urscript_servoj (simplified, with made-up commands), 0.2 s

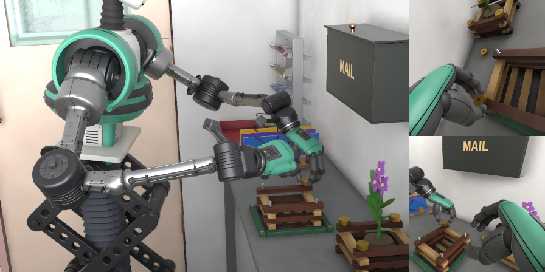R joints -6 54 18 104 118 -59 -30, 454 -297 212, 7 70 -71, 84 34 43, 32, tips 15 23 125, 24 71 126, 6 70 125, -10 40 66, -22 39 59. L joints 58 18 -64 86 39 -64 22, 547 -51 89, 0 1 -100, -80 61 1, 18, tips 16 -30 124, 23 -64 125, 6 -63 125, -10 -40 59, -22 -40 53. Torso joints 248. Base. Camera 402 -1432 641, -8 95 -29, 100 8 -4
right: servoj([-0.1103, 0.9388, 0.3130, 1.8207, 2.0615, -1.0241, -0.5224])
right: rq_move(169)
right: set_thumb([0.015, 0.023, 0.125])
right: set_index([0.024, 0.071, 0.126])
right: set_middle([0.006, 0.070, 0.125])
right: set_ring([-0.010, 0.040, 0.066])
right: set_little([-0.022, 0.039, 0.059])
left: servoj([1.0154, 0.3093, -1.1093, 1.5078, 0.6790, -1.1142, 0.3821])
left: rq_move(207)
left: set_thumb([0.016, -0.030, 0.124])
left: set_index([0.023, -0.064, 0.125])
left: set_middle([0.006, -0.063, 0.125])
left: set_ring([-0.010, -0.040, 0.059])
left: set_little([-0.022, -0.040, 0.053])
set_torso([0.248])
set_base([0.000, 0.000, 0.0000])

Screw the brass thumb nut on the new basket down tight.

right: set_ring([-0.010, 0.040, 0.065])
right: set_little([-0.021, 0.039, 0.059])
left: servoj([1.0763, 0.3115, -1.1038, 1.3631, 1.0894, -1.0437, -0.2390])
left: rq_move(247)
left: set_thumb([0.015, -0.040, 0.121])
left: set_index([0.023, -0.057, 0.123])
left: set_middle([0.006, -0.058, 0.123])
left: set_ring([-0.010, -0.040, 0.058])
left: set_little([-0.021, -0.041, 0.052])
set_base([0.000, 0.000, 0.0001])
